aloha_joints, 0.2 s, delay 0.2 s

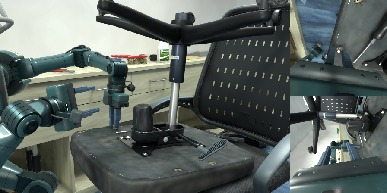R joints 24 27 -3 123 -96 58 53, 472 -111 813, 50 87 0, 19 -11 -98, 50. L joints 102 39 -103 93 105 -84 -87, 479 171 652, -8 -6 -100, 66 -76 -1, 21. Torso joints 61. Camera 667 -841 988, -7 97 -22, 100 7 -1
[1.784, 0.681, -1.797, 1.628, 1.827, -1.475, -1.516, 0.19, 0.417, 0.477, -0.047, 2.153, -1.681, 1.008, 0.919, 0.46, 0.061]

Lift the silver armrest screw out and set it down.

[1.733, 0.690, -1.729, 1.629, 1.790, -1.509, -2.367, 0.19, 0.416, 0.477, -0.048, 2.153, -1.681, 1.008, 0.917, 0.46, 0.062]
